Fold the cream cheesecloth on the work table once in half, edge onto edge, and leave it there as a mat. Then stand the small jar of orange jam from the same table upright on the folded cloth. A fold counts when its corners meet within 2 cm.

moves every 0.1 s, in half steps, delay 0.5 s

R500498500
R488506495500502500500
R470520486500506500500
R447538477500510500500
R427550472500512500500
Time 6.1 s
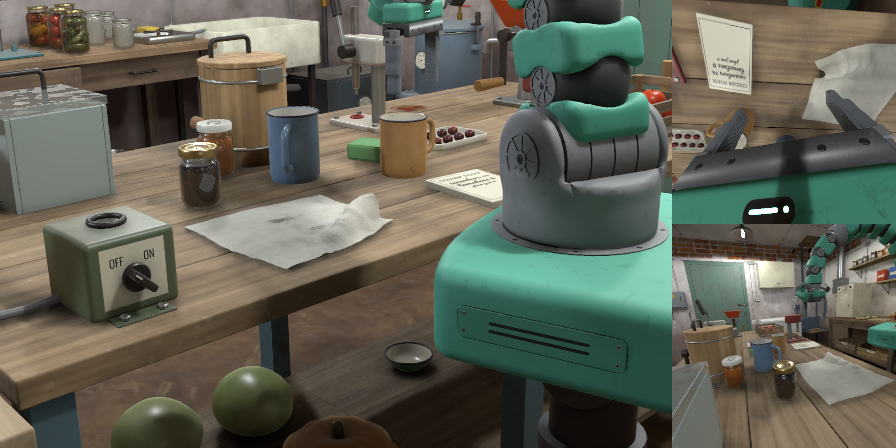C518 R531557603500600499446500416110e552454560

R418558467500514500500
R412560467501516502500
R411560465503516503500
R411560462501516502500
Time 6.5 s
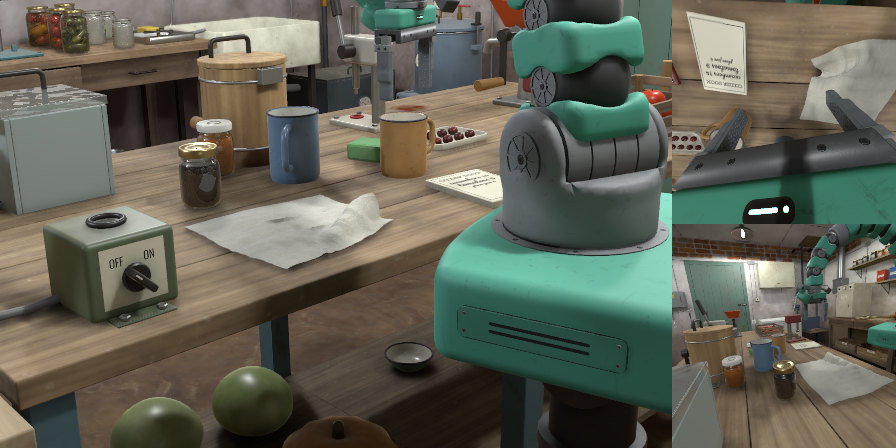C518 R527560601500600499443500418110e549454560

R415560464501516502500
R418558464500516503500
R433544473500512503500
R451532481501508502500
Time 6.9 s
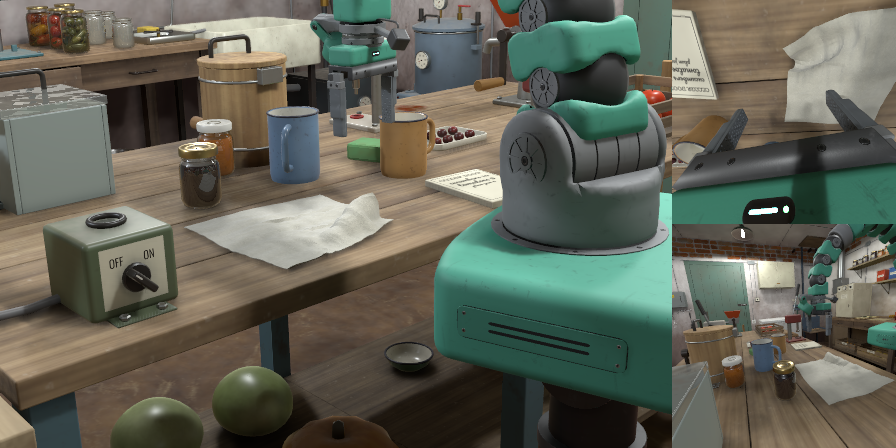C518 R509572594501600499435500424110e533461560

R474518488501506502500
R489506493
hold
hold
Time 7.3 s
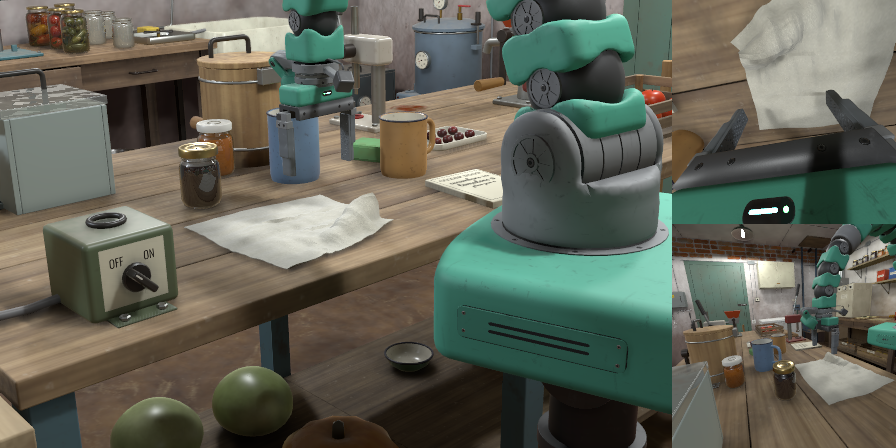C518 R490586587501600500426501433110e512471558

hold
hold
R502496499
R503494500
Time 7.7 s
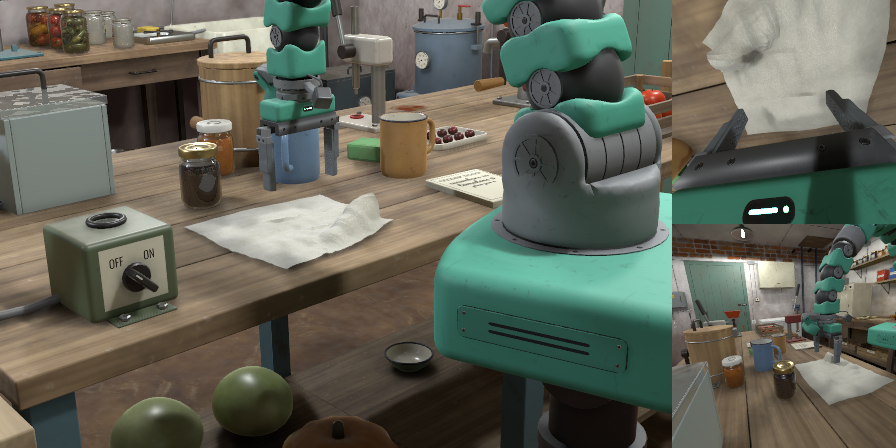C518 R487589585500600500424501435110e508473558

hold
hold
R502498499
hold
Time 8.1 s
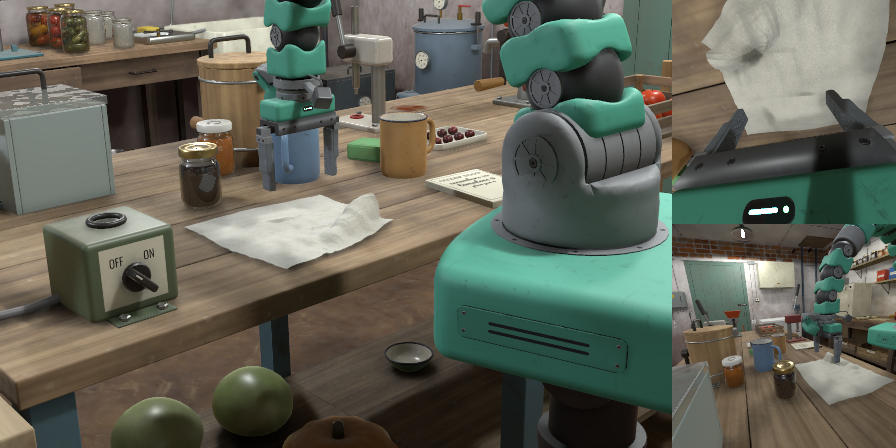C518 R487589585500600500424500435110e509473558

R500500500501500502500
R494512508505500506500
R484526516512500511500
R475540526518500516500
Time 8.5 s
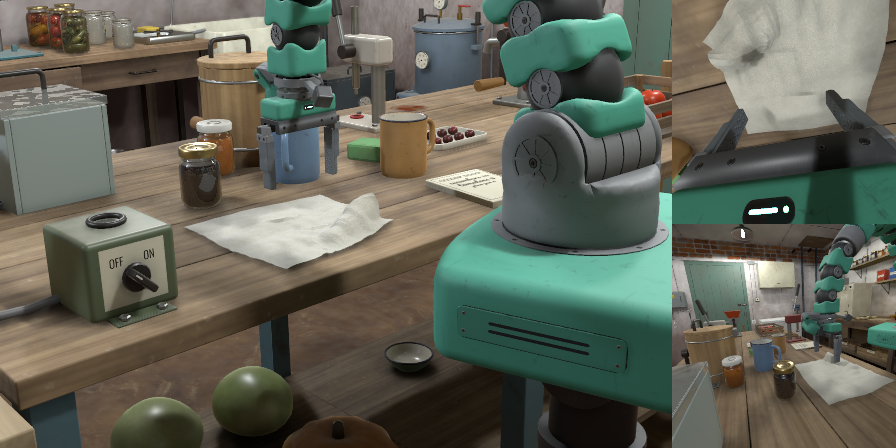C518 R487588586500600500424500435110e509473558

R472544532522498520500
R473538530519498520500
R481528521516500516500
R489522512
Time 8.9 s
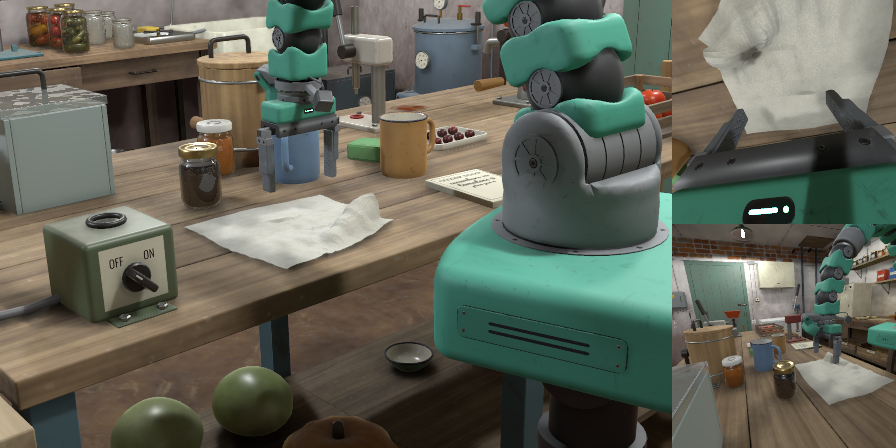C518 R486591587498600503424500435110e509474558

R495516507505500503500
R498514501
R500512500
hold
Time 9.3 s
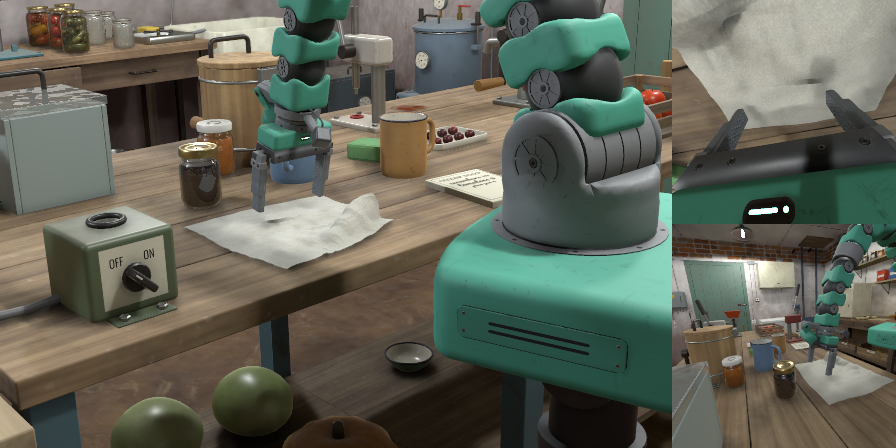C518 R481600592485598516425499434110e509481560

R500500500
hold
hold
R496500511500494500500
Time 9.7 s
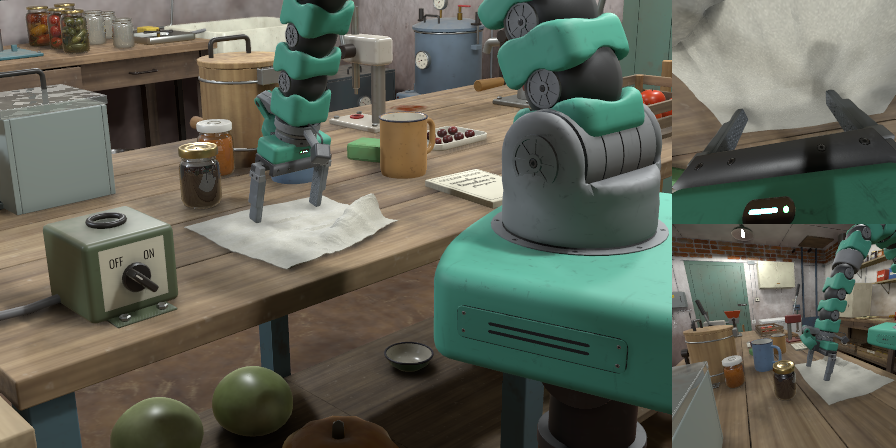C518 R480604593483597519425500434110e507485561

R492502522500488500500
R493502529501486502500
R494502531501484502500
R493502532500484500500
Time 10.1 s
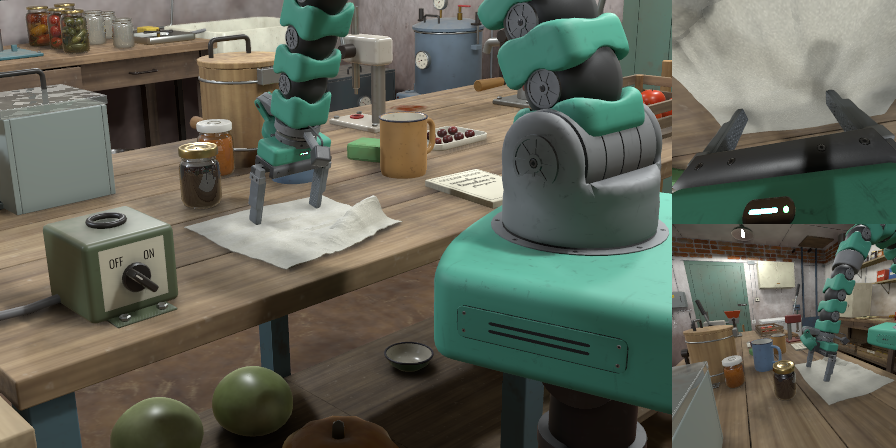C518 R480604594483597519425500434110e507485561

R492502530500484500500
R492502528500486500500
R495502522500488500500
R497502513
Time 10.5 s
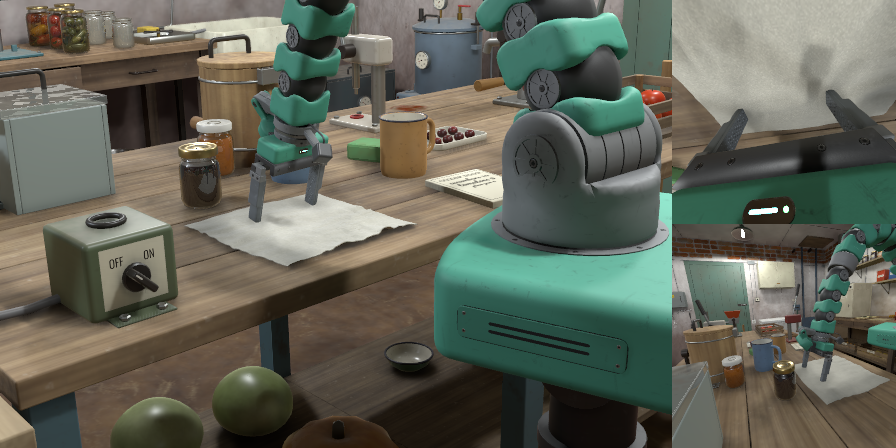C518 R478604598481597518430500428110e509486565

hold
hold
hold
R502486499
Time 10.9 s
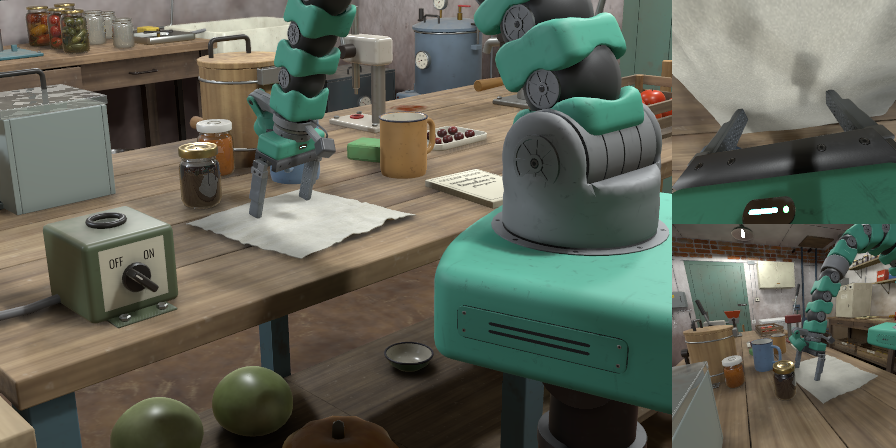C518 R476604604480597515439500421110e512489571

R506470495
R524470472495502494500
R541480450490504488500
R553490432486506483500
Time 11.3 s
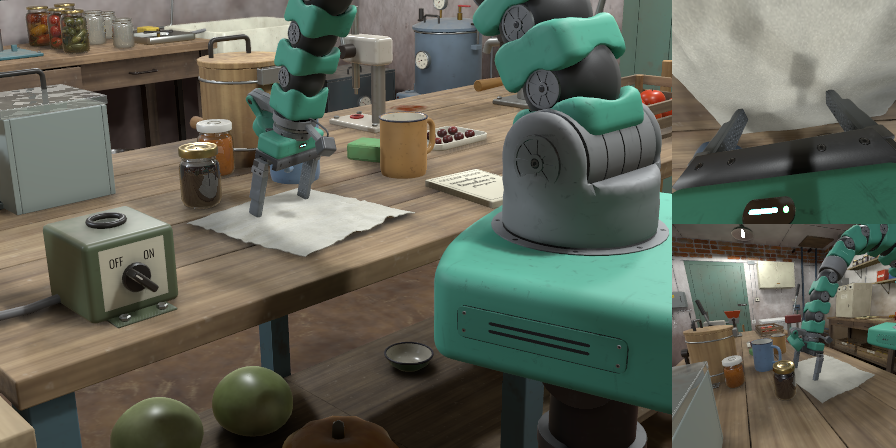C518 R476604605479597515440500420110e512489572

R561496426485506482500
R560498429485506482500
R554498437486506483500
R540498451490504488500
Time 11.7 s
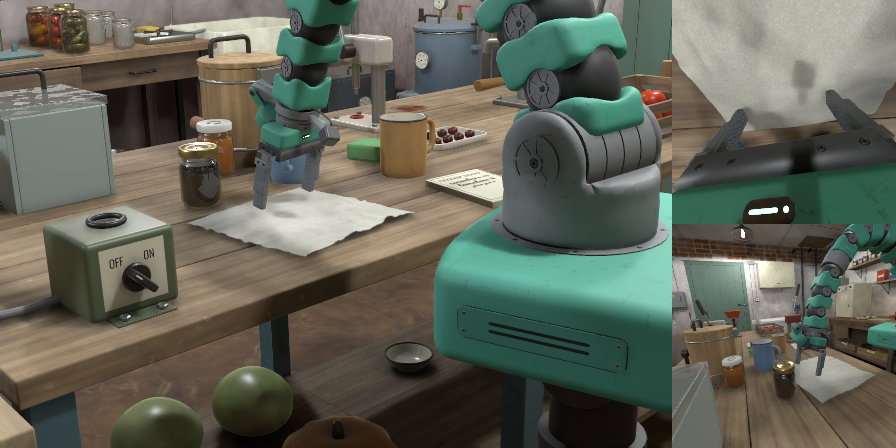C518 R480600601482598513439500421110e514485570

R526498468494502492500
R513496484496502495500
hold
hold
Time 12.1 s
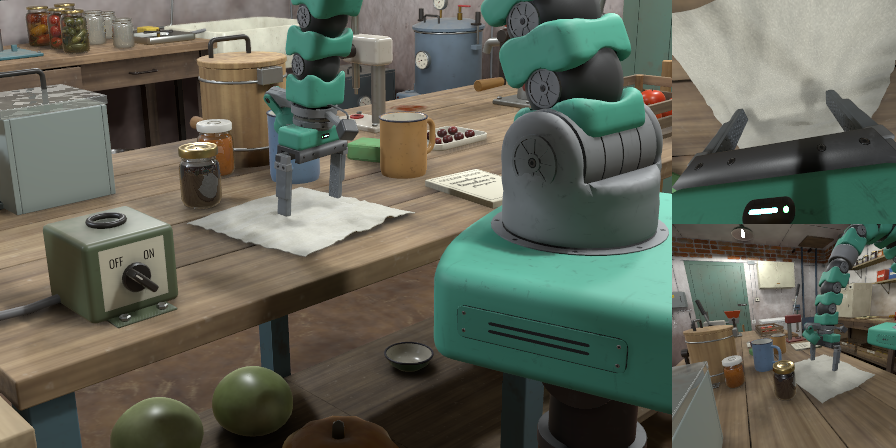C518 R491599587494600504436499423110e514480564

hold
hold
R500492500e498496501
R500480500e498484501
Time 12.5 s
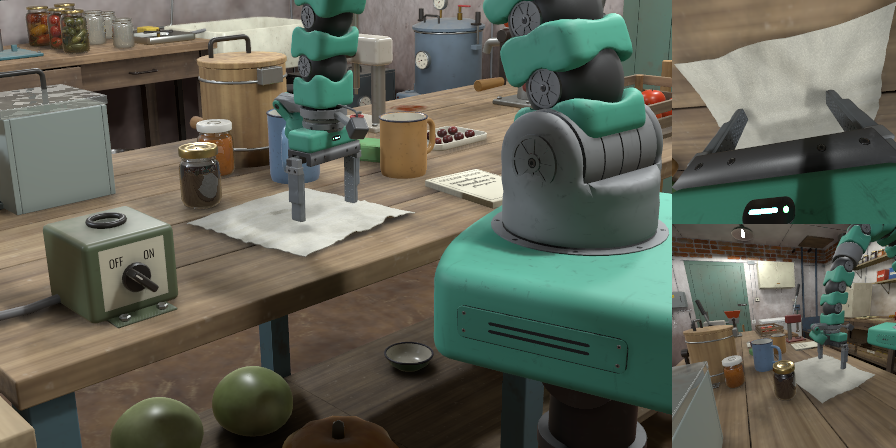C518 R496599581500600500434500425110e514479561

R502468499e500470503
R502458499e500460503
R500448500e500452500
R500438500e502446496
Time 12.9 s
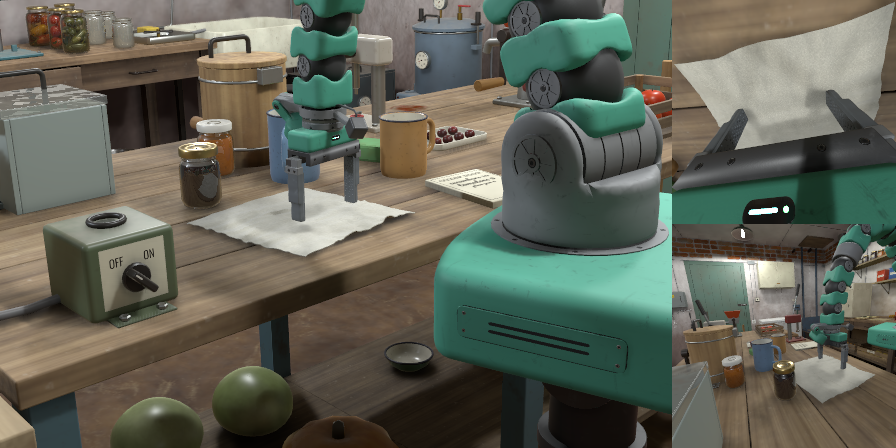C518 R496599581500600500434500425110e514478561

R502440499e503448497
R502450499e500454500
R502454499e498456501
R502452499e498456501
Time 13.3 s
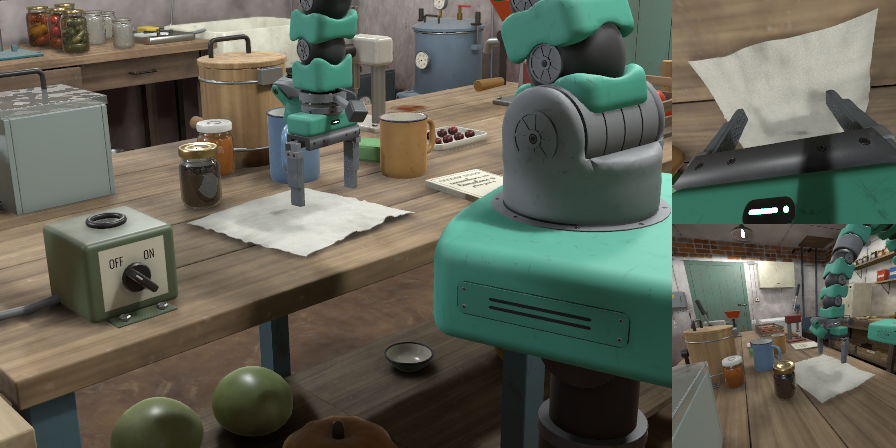C518 R496592581500600500434500425110e514473561

R502452499e498456501
R500452500e498456501
R500454500e500458503
R502454499e500458503
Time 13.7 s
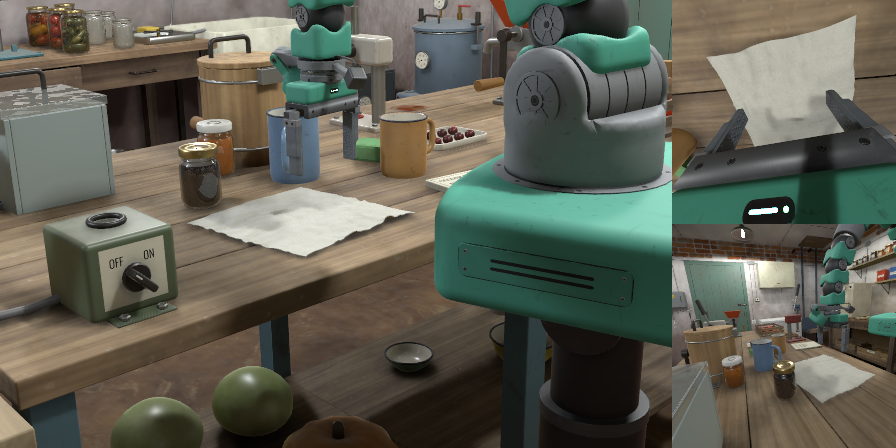C518 R496579581500600500434500425110e514459560

R502454499e498456501
R500450500e500454500
R500452500e500456500
R500460500e497462503
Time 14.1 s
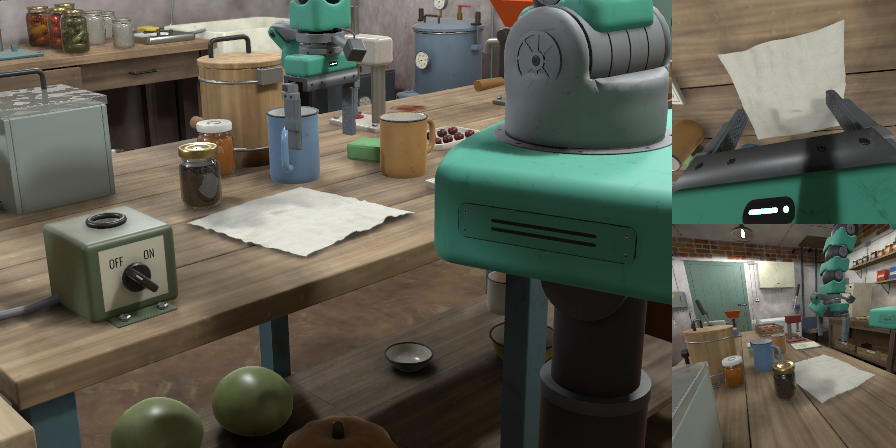C518 R496570581500600500434500425110e514450560

R502474499e495474507
R502486499e497488505
Re498498501
R500496500
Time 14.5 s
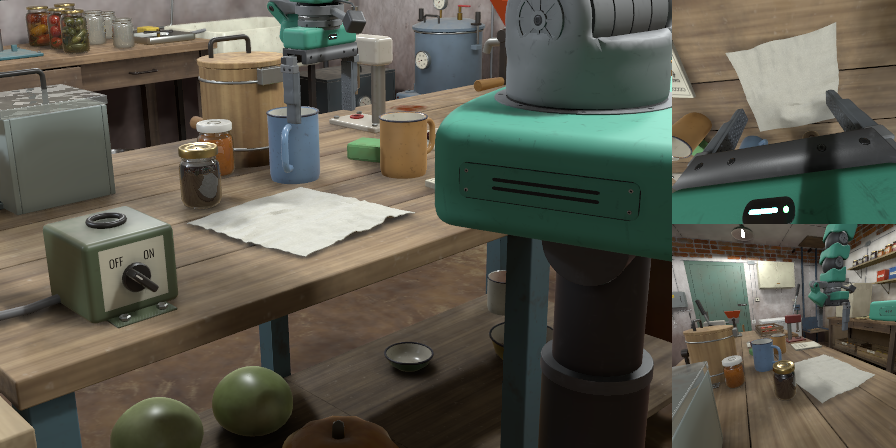C518 R496560581500600500434500425110e514440560

hold
hold
R497508503500516500500
R494520505500534500500
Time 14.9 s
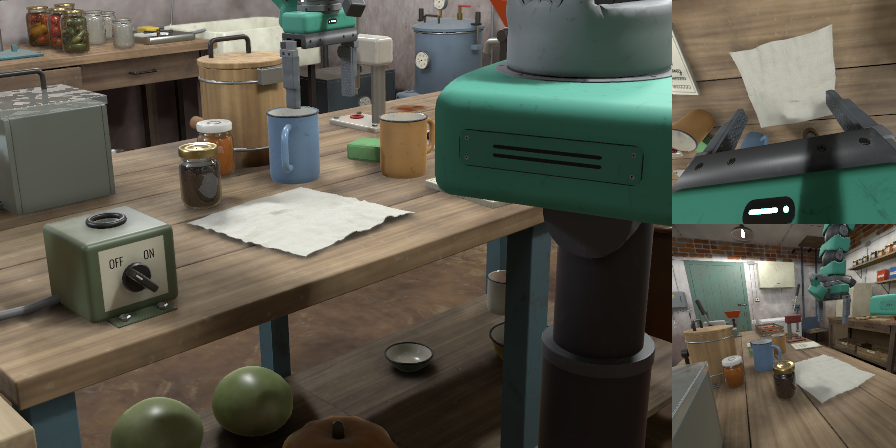C518 R496557581500600500434500425110e513436561

R491534508500552500500
R486542509500564500500
R485548510500572500500
R486550509500574500500
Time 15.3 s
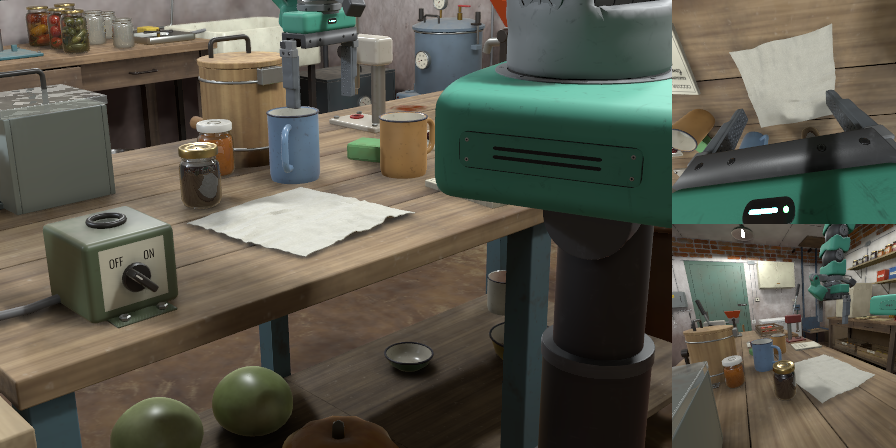C518 R496557581500600500433500425110e513436561

R488548507501574502500
R486548509501572502500
R486548509500572500500
R485548510500574500500
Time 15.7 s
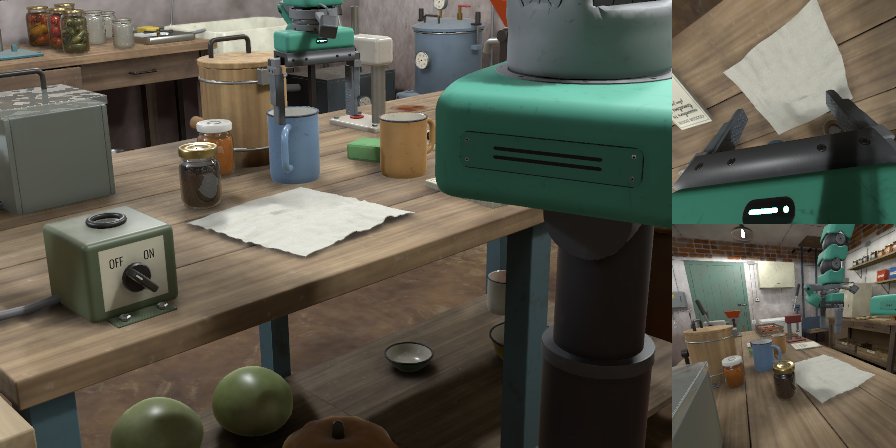C518 R493567583500600499407500464110e506445563

R485546510501570502500
R489542509501564502500
R492530506500550500500
R495518504500534500500
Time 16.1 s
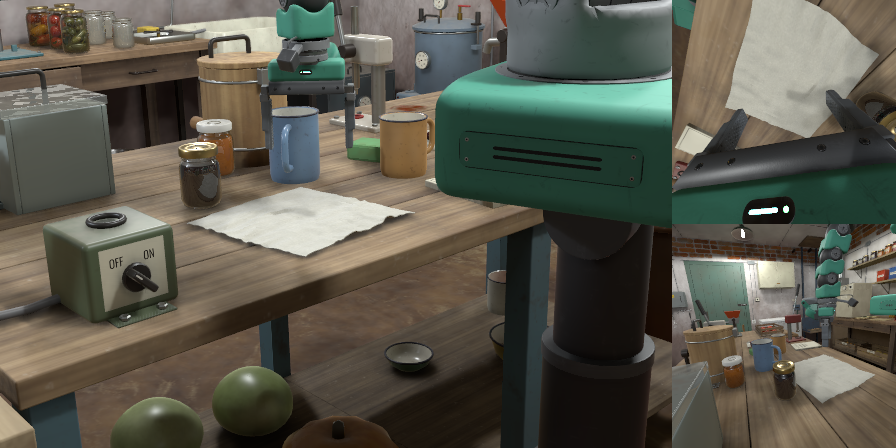C518 R490578585500600499402500518110e499455565

R496508501501516502500
hold
R500498500500500500500
hold
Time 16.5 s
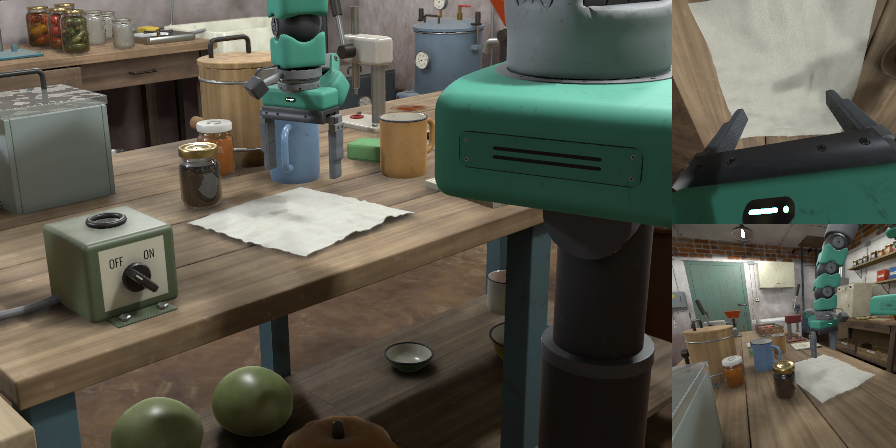C518 R487586587500600500418500557110e496463566

hold
R504518499
R504542499
R504558502
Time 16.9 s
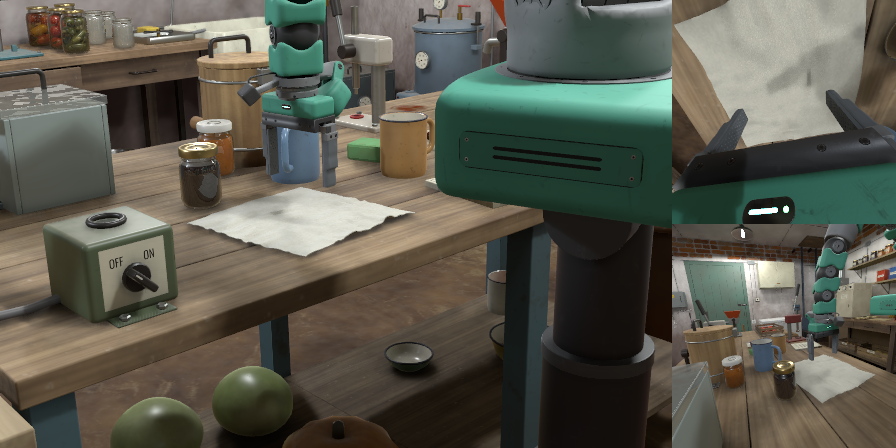C518 R486588587500600500425500566110e494466567

R503556503
R506544501
R504530499
R502516499
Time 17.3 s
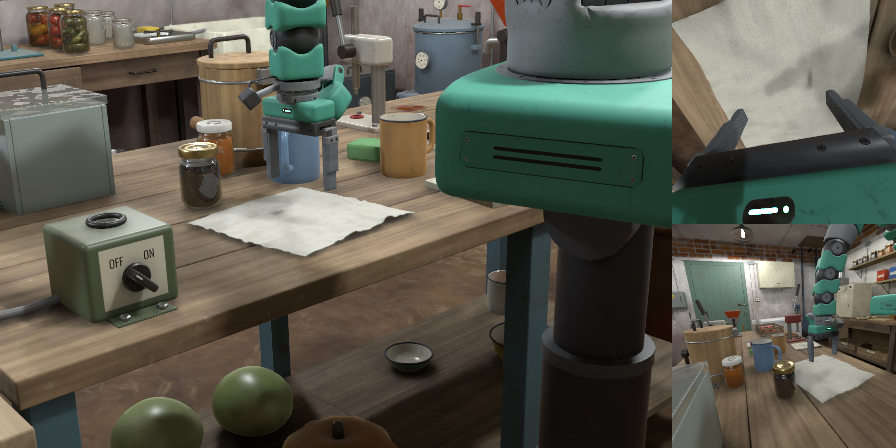C518 R487593587501600499425501566110e494470568

R502512499
hold
R502504499
hold
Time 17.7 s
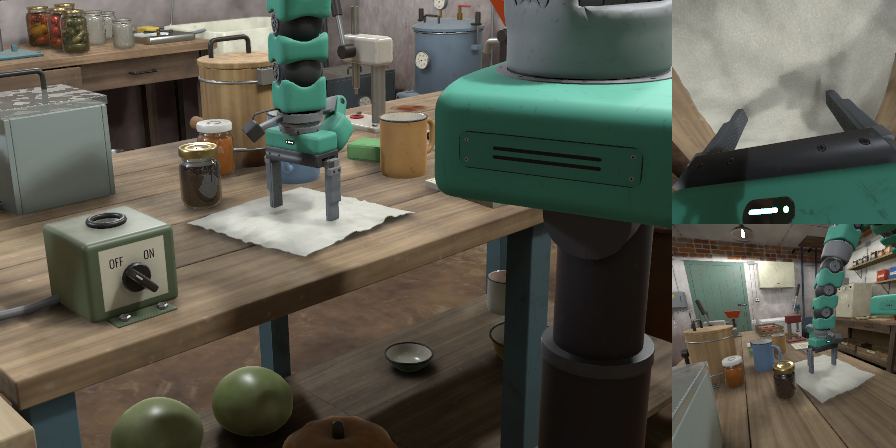C518 R487603588501600499424501565110e494478571

hold
R520502496501502502500
R537502495
R548502491501504502500
R546502493501504502500
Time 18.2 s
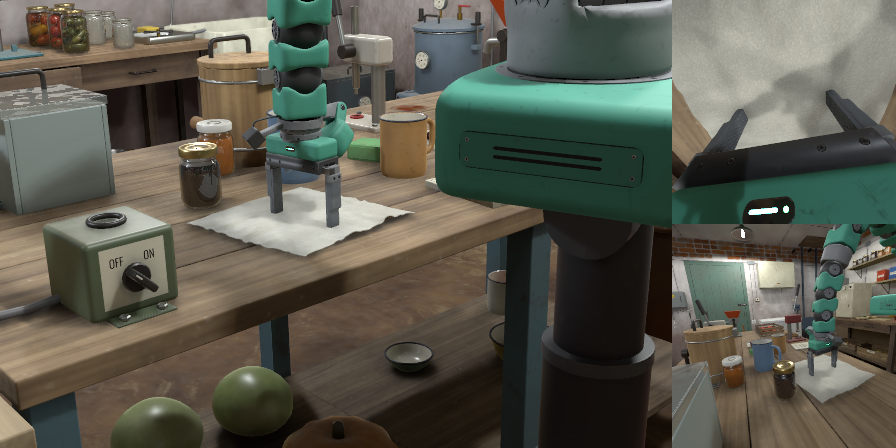C518 R487605588501600500424501566110e494481571

R547504494500506500500
R550504492500506500500
R549502490503504500500
R548504491503504500500
R549504493500504500500
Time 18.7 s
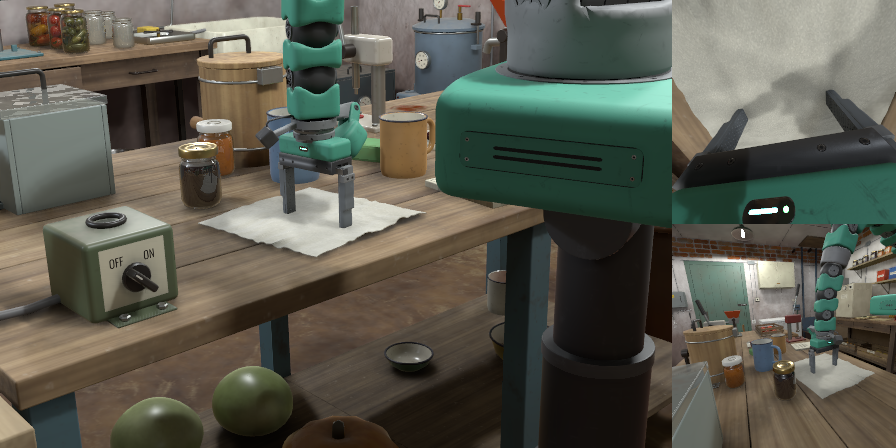C518 R493604587500600500426500567110e498480573

R550504492500506500500
R550504492
R550504492503504500500
R549504493503506500500
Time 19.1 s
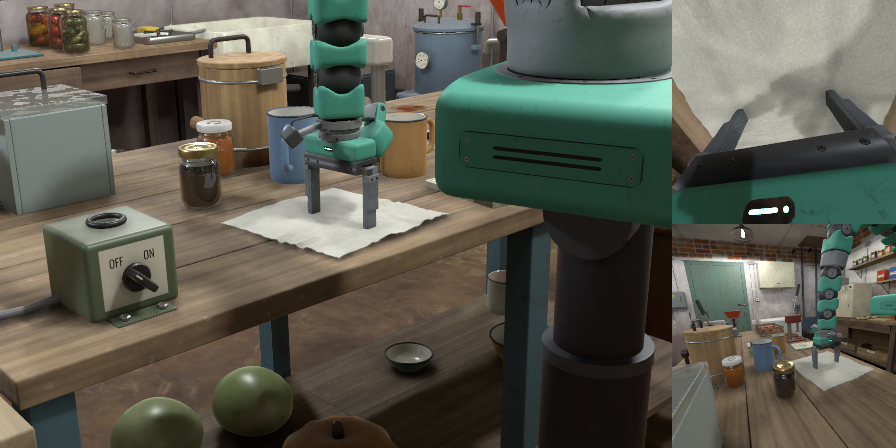C518 R504604585500600500429500570110e507478577

R548504491500506500500
R543504493500504500500
R536504493
R520504496503502500500
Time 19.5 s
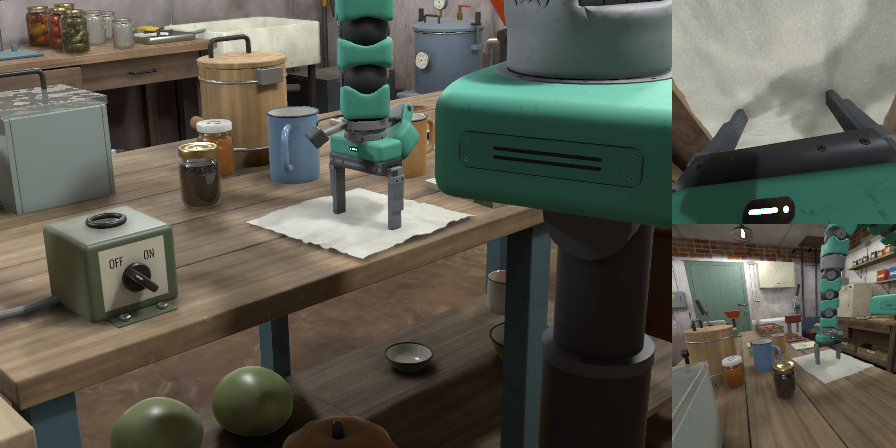C518 R513604584500600499431500572110e514478580

R510500499
R509482498505500503500
R510460494508500509500
R516448484505498519500
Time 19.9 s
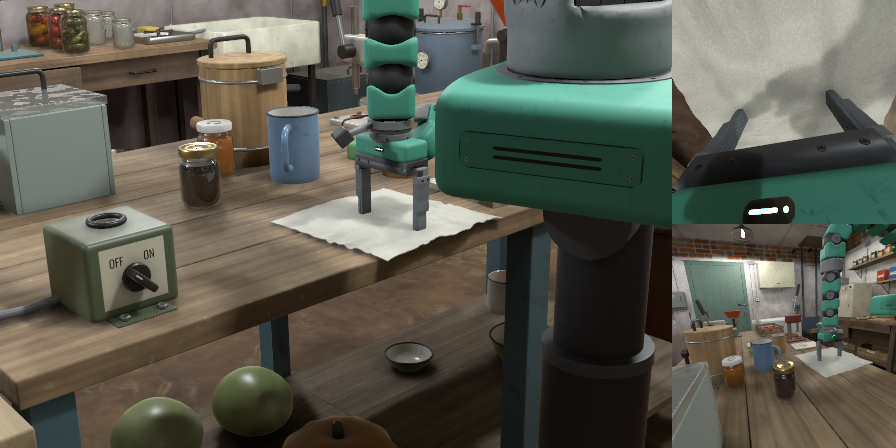C518 R523604582500600499434501575110e524478583

R519452479499496527500
R519456479494496534500
R518460477494496534500
R516472482495498525500
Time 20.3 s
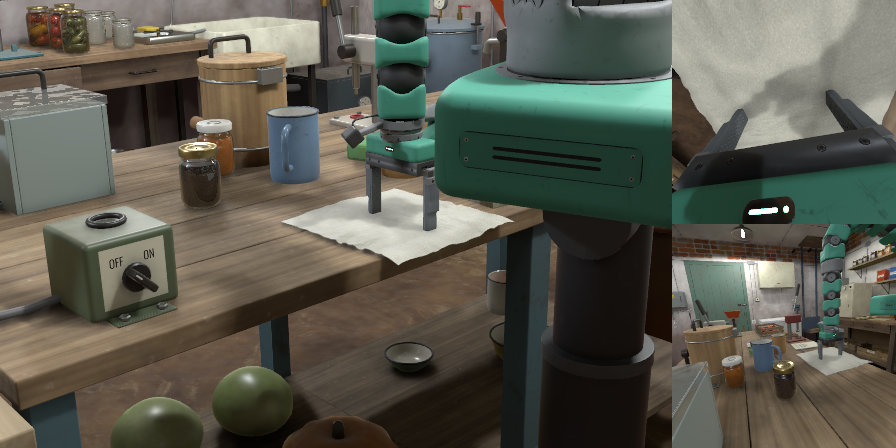C518 R525603581499600501435499576110e526477583

R512482490496498517500
R505490496498498510500
R503494497
hold
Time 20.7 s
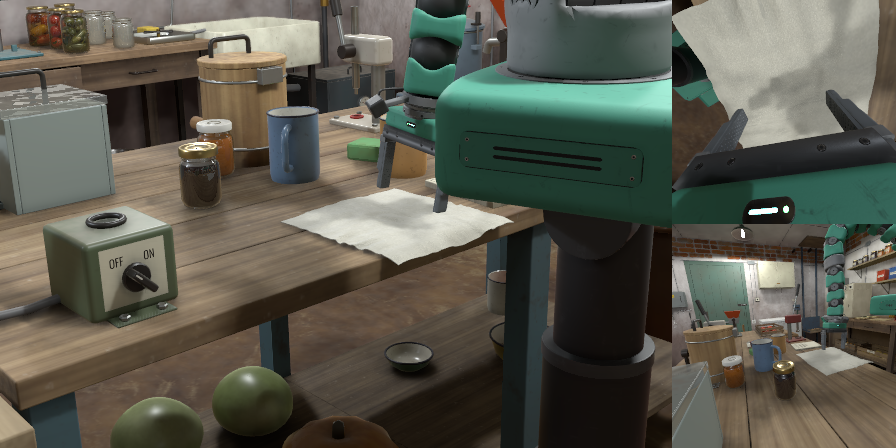C518 R529592577478598501435485574110e561469582

hold
R505500493502500506460
R510502487506496516460
R517504480508494525460
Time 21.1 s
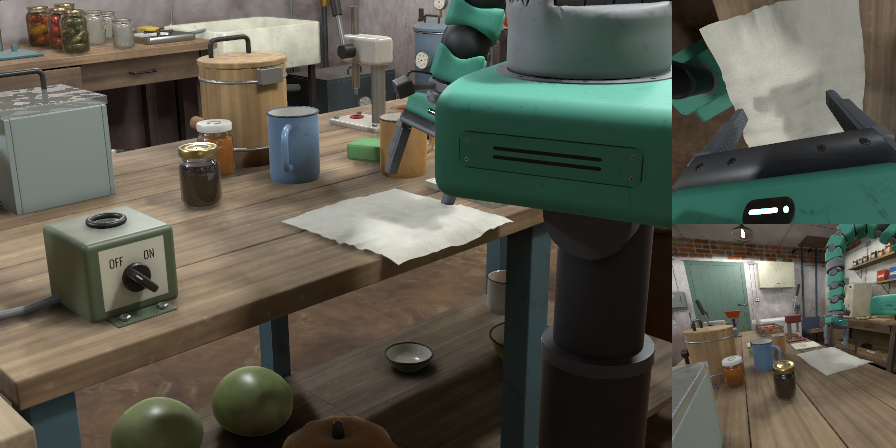C518 R530589575468595499436479574110e572470581

R519504476510494531477
R521502475513492534500
R522502476514492535500
R522504474512492537500
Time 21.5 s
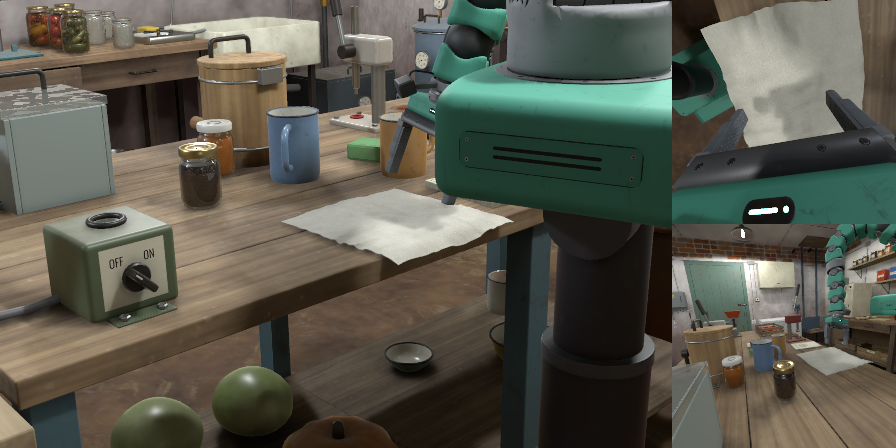C518 R531589574465594500436476573098e580473580

R521504472512492537500
R525506471516492531500
R526510468519494529500e575582387
R522510471518496524500e553562414
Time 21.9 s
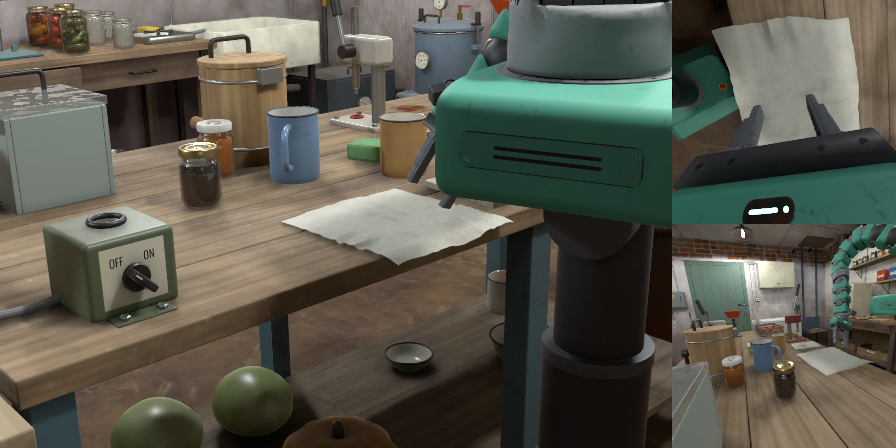C518 R534590570445583505440456567060e611489567

R519508476515498518500e536544446
R515506480514496514500e526530465
R516508479516496516500e522532471
R522512474521496522500e524540469
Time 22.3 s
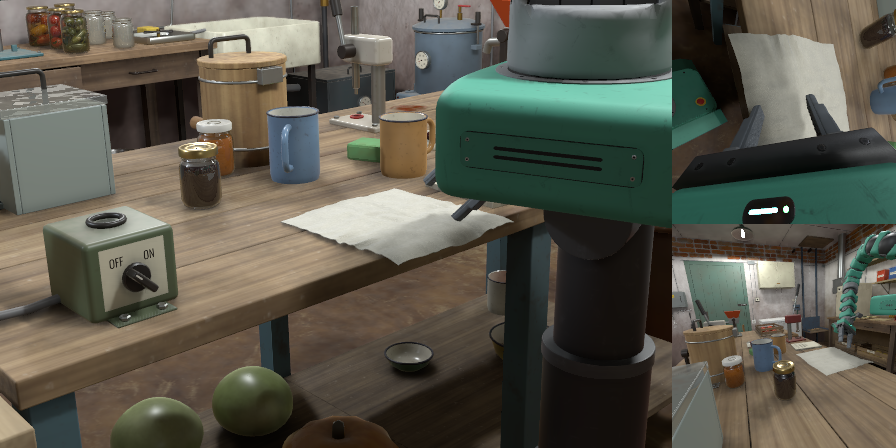C518 R539592564426566510450435557060e632508544

R524520472525498524500e520548483
R516532476526498525500e503556513
R511538488524498519500e484552540
R503536497517498514500e474542550
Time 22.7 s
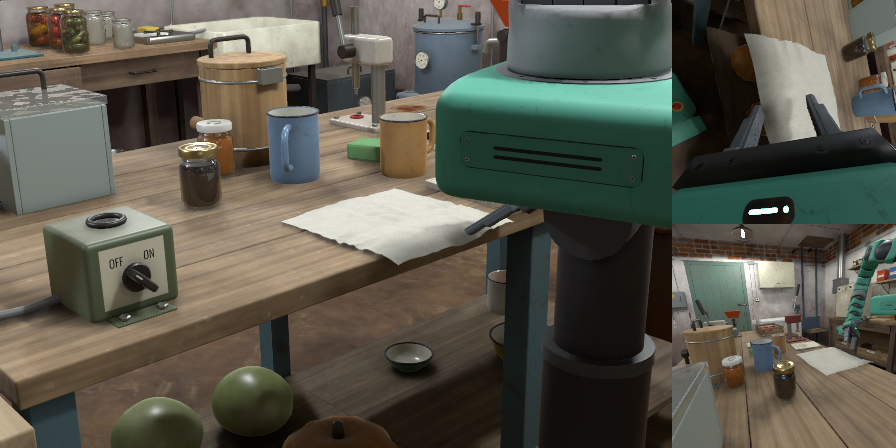C518 R543594559417554517459422548060e639516533

R500524500512500508500e477532540
Re488518520
hold
R499498498
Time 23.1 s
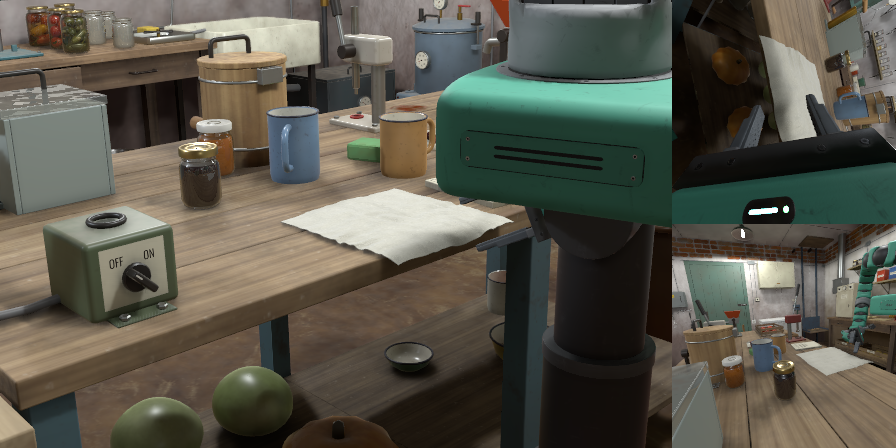C518 R547599554409535524474409533060e640527534

hold
hold
hold
hold
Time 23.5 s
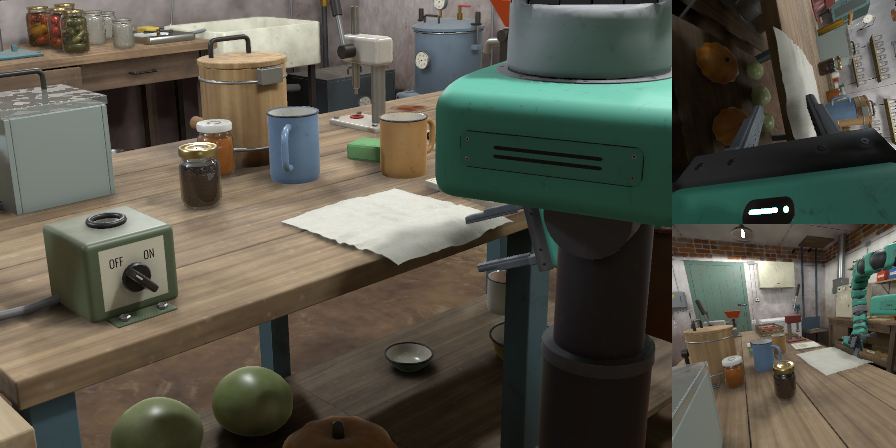C518 R548604554408529526478406526060e637531539

R499498498
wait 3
R492500512
R482502523e484508540
R475504529e481510552
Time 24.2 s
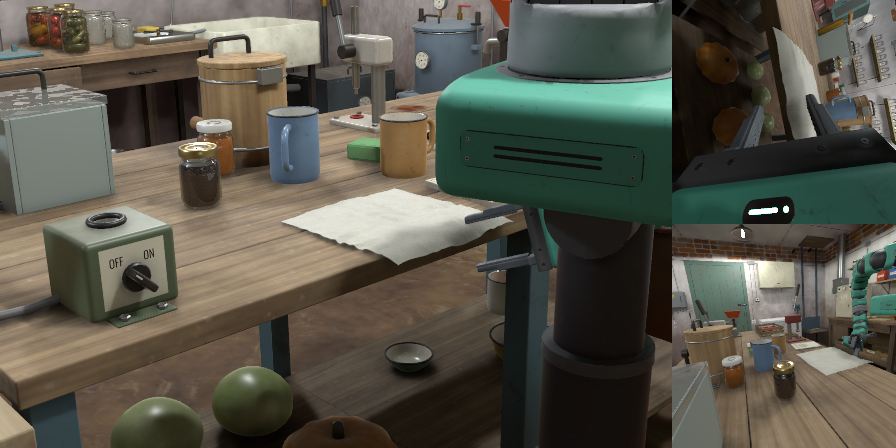C518 R547604554408529526478406526060e637531539

R478504526e479510549
R479502525
R484502521500500500460
R492500512500500500460
R498498504498500501460
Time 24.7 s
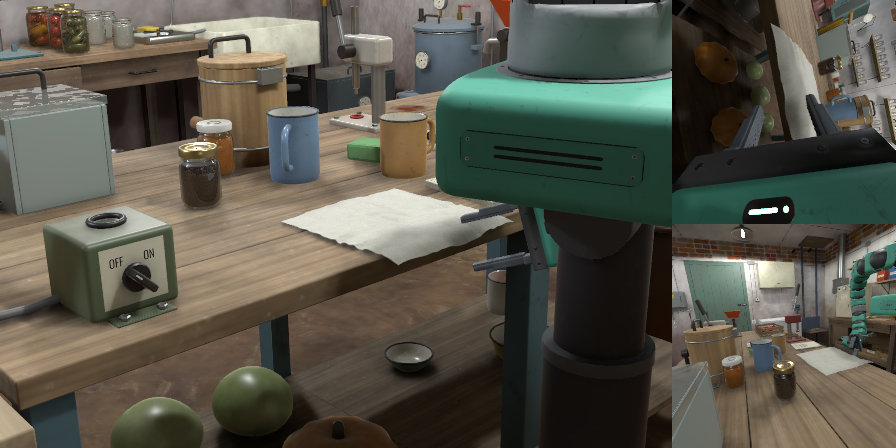C518 R545604556408529526478406526060e635532543

R500496500500500500462
hold
hold
hold
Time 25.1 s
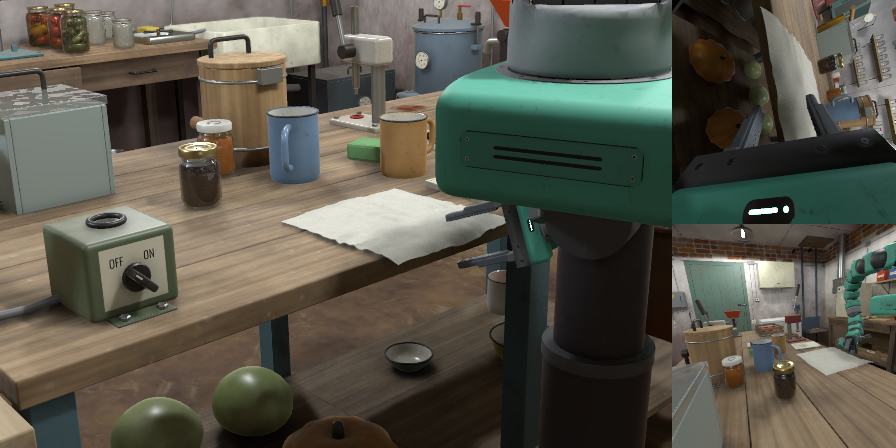C518 R541605562408529525478406526054e630533553

R500494500493500495500
R498490501485500489500
R498488504479500481500
R498484507475500476500
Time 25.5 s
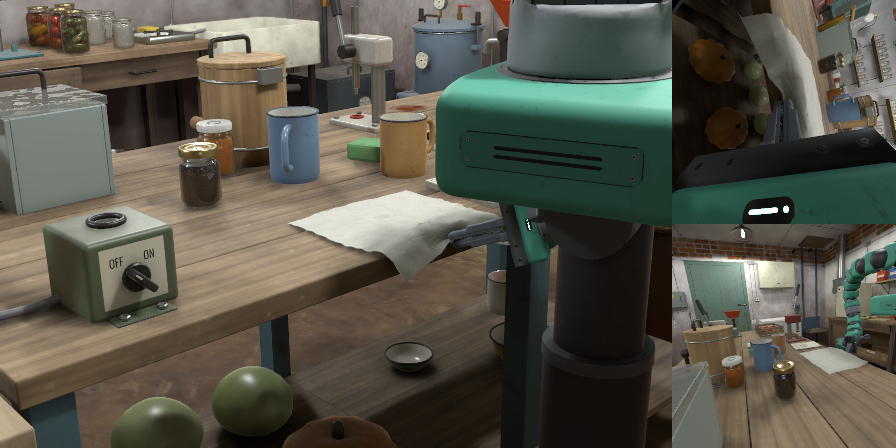C518 R541605562408529525477406526002e630532553

R495482507472500476500
R496482508471500475500
R495484507470498473500
R495484507471498472500
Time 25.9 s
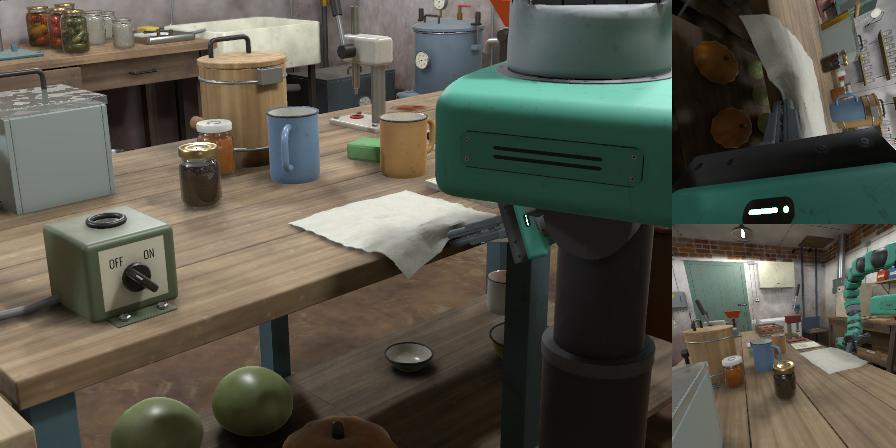C518 R540604562409535523473409533002e631527552

R494488508470500473500
R492486509471500475500
R492488509471500475500
R492486509471500475500
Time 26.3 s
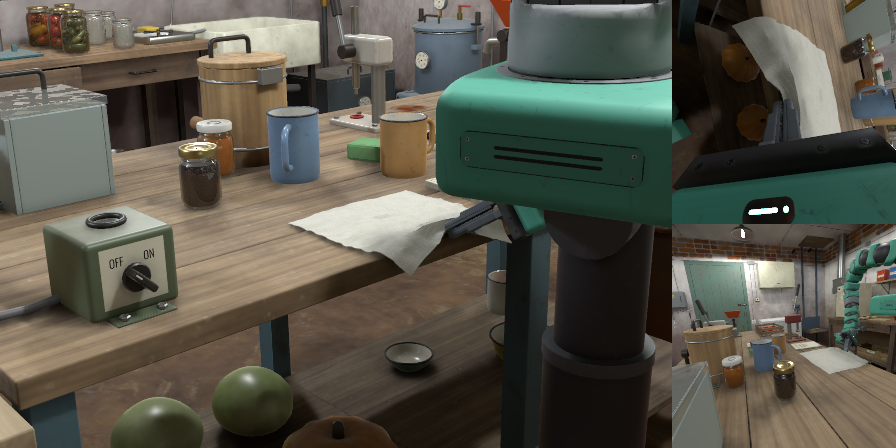C518 R539601564417554514458424550002e629514556

R491488508471500475500
R492490506471500475500e363432576
R494490508471500475500e358440561
R492488509471500475500e358452546
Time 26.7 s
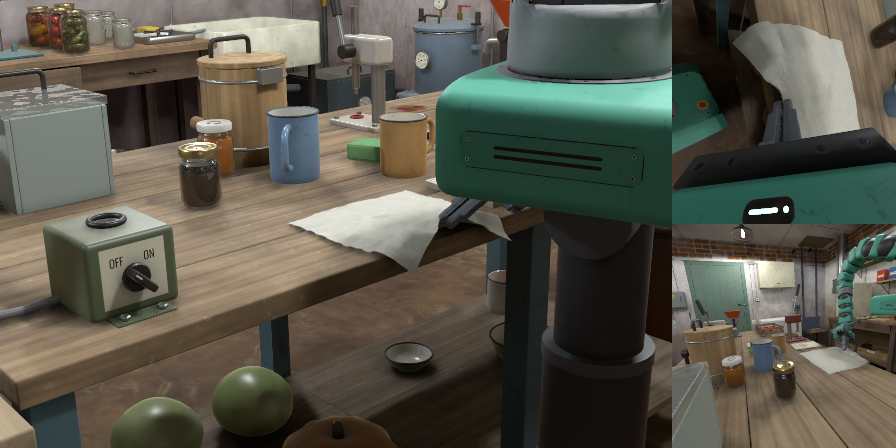C518 R539599565428569502447442562002e620503566

R490488513471500475500e361462533
R486488512471500475500e373474523
R486488512471502475500
R484486516469502476500e405496511
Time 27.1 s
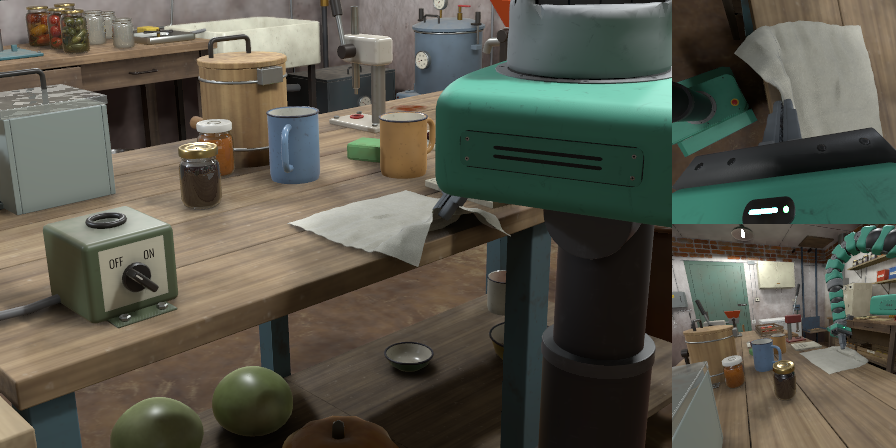C518 R537597566444581484437471572002e587484587

R483490514469502476500e422506510
R478492521474502478500
R457498542484502487500
R436504564
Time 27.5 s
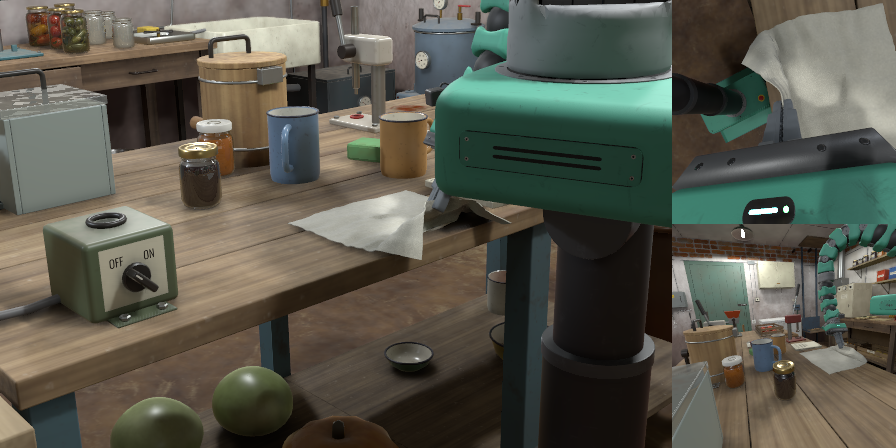C518 R535595568458585468434495575002e566479592

R429508577498502501500
R433508572
R449504558
R467500541
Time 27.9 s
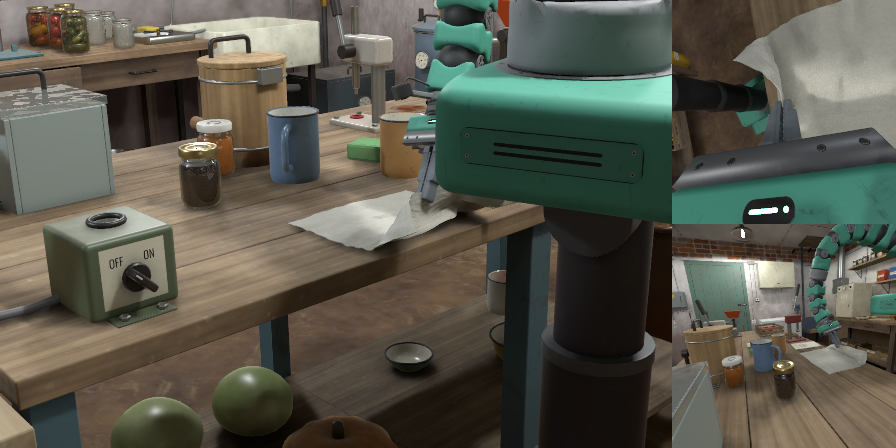C518 R531593573474582449436525573002e544480594

R485500520
hold
hold
hold
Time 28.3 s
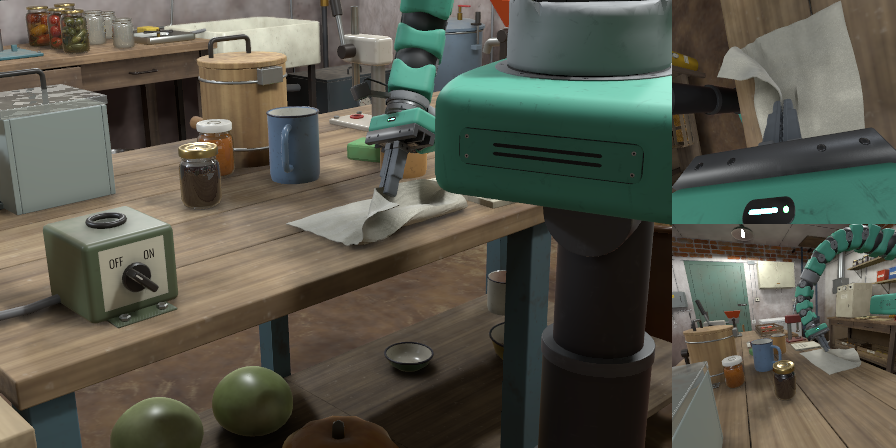C518 R518595586476582447436527572002e541485598

hold
hold
R493500511499500498500
R485502523497500497500
